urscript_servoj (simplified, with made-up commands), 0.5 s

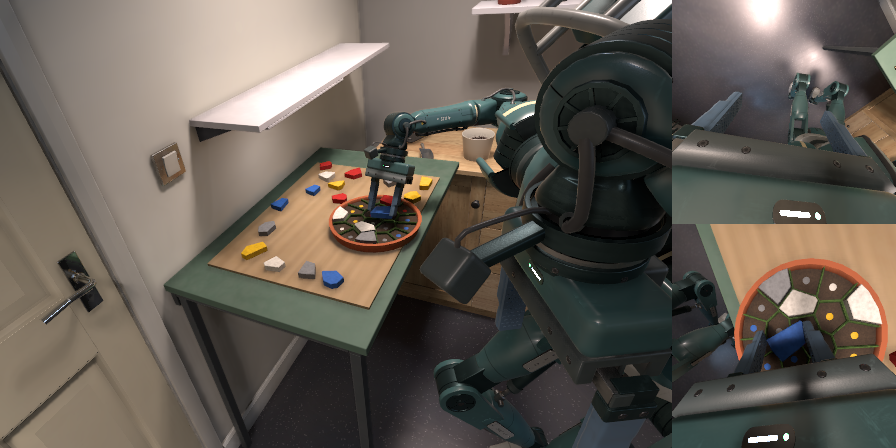R joints 106 112 -106 127 -78 71 -39, 309 -383 76, 28 37 -88, 80 -60 0, 52. L joints 162 65 -116 113 133 -115 51, 284 306 347, 0 0 -100, 0 -100 0, 110. Torso joints 255. Base. Camera 423 489 626, 1 -83 -55, -99 6 -10
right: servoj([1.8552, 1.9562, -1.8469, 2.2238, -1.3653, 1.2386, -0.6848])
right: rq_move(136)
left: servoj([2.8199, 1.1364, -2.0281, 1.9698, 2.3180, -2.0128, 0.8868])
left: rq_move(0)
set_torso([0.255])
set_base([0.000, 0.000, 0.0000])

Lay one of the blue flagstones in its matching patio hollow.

right: servoj([1.8511, 2.1877, -1.8057, 2.3399, -1.3513, 1.3370, -0.8038])
right: rq_move(150)
left: servoj([2.8202, 1.1358, -2.0277, 1.9686, 2.3180, -2.0133, 0.8862])
set_base([0.000, 0.000, 0.0001])
